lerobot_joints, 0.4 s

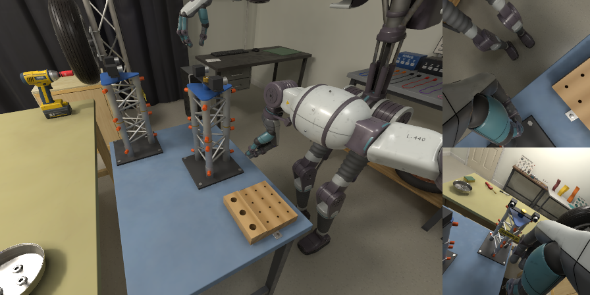R joints 54 82 -39 129 61 -70 47, 561 -380 1134, 0 0 -100, 100 0 0, 28, tips 21 34 153, 34 83 154, 9 82 155. L joints 54 34 -81 119 41 -78 -98, 471 -9 795, 70 -15 -70, 72 14 68, 0, tips 21 -51 152, 25 -68 155, 8 -55 85. Torso joints 546. Base. Camera 797 528 1283, -29 -75 -60, -93 36 -1
{"right_j1.pos": 54.0, "right_j2.pos": 81.6, "right_j3.pos": -39.1, "right_j4.pos": 128.8, "right_j5.pos": 60.8, "right_j6.pos": -70.2, "right_j7.pos": 47.2, "right_grip.pos": 24, "right_thumb_x.pos": 21.2, "right_thumb_y.pos": 34.1, "right_thumb_z.pos": 153.2, "right_index_x.pos": 33.7, "right_index_y.pos": 82.7, "right_index_z.pos": 154.0, "right_middle_x.pos": 8.9, "right_middle_y.pos": 82.5, "right_middle_z.pos": 154.6, "left_j1.pos": 53.6, "left_j2.pos": 34.3, "left_j3.pos": -81.2, "left_j4.pos": 118.5, "left_j5.pos": 40.9, "left_j6.pos": -78.0, "left_j7.pos": -98.5, "left_grip.pos": 0, "left_thumb_x.pos": 20.9, "left_thumb_y.pos": -51.1, "left_thumb_z.pos": 152.4, "left_index_x.pos": 25.0, "left_index_y.pos": -68.0, "left_index_z.pos": 154.7, "left_middle_x.pos": 8.4, "left_middle_y.pos": -54.6, "left_middle_z.pos": 84.9, "t1.pos": 546.0, "forward.pos": 0.0, "left.pos": 0.0, "turn_left.pos": 0.0}

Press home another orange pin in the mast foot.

{"right_j1.pos": 54.0, "right_j2.pos": 81.6, "right_j3.pos": -39.1, "right_j4.pos": 128.9, "right_j5.pos": 60.8, "right_j6.pos": -70.1, "right_j7.pos": 47.2, "right_grip.pos": 23, "right_thumb_x.pos": 21.4, "right_thumb_y.pos": 34.5, "right_thumb_z.pos": 153.7, "right_index_x.pos": 33.8, "right_index_y.pos": 82.7, "right_index_z.pos": 154.1, "right_middle_x.pos": 8.9, "right_middle_y.pos": 82.8, "right_middle_z.pos": 154.5, "left_j1.pos": 55.1, "left_j2.pos": 30.8, "left_j3.pos": -89.2, "left_j4.pos": 119.0, "left_j5.pos": 29.8, "left_j6.pos": -81.2, "left_j7.pos": -104.6, "left_grip.pos": 0, "left_thumb_x.pos": 21.1, "left_thumb_y.pos": -53.3, "left_thumb_z.pos": 151.7, "left_index_x.pos": 25.5, "left_index_y.pos": -65.4, "left_index_z.pos": 154.0, "left_middle_x.pos": 8.5, "left_middle_y.pos": -54.7, "left_middle_z.pos": 84.3, "t1.pos": 545.9, "forward.pos": 0.0, "left.pos": 0.0, "turn_left.pos": 0.0}
